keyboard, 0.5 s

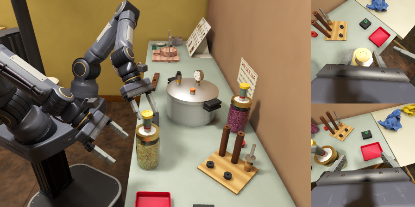R -118 494 553, 75 64 -17, -22 0 -98, 110. L -30 471 711, 41 76 -50, -78 0 -63, 58. Base. Camera 723, 0 52 86, 100 0 0

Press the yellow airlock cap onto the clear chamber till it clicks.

L> d27 r29 w59 k2 q4 l2 z51
